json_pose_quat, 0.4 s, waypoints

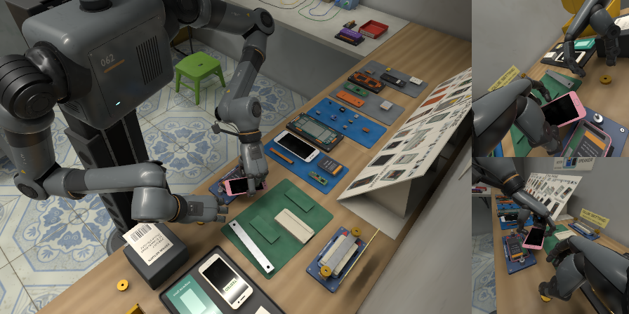R 369 -67 77, -25 41 -88, 86 52 0, 43, tips 17 17 123, 26 77 124, 6 77 124, -15 77 121. L 422 66 69, -3 -6 -100, -80 60 -1, 32, tips 17 -14 110, 27 -79 111, 6 -45 64, -14 -42 57. Base. Camera 682 -429 819, -35 57 -75, 84 54 2
{"right": {"position": [0.369, -0.067, 0.077], "rotation": [0.214, -0.477, -0.844, -0.121], "gripper": 0.043, "thumb": [0.017, 0.017, 0.123], "index": [0.026, 0.077, 0.124], "middle": [0.006, 0.077, 0.124], "ring": [-0.015, 0.077, 0.121]}, "left": {"position": [0.422, 0.066, 0.069], "rotation": [0.028, 0.449, -0.893, 0.019], "gripper": 0.032, "thumb": [0.017, -0.014, 0.110], "index": [0.027, -0.079, 0.111], "middle": [0.006, -0.045, 0.064], "ring": [-0.014, -0.042, 0.057]}, "base": [0.000, 0.000, 0.000]}

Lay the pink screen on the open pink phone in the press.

{"right": {"gripper": 0.044, "middle": [0.006, 0.078, 0.124], "ring": [-0.016, 0.077, 0.121]}, "left": {"position": [0.377, 0.098, 0.069], "rotation": [0.021, 0.650, -0.759, 0.024], "gripper": 0.016, "thumb": [0.017, -0.024, 0.108], "index": [0.026, -0.070, 0.109], "middle": [0.006, -0.044, 0.064], "ring": [-0.013, -0.042, 0.057]}}
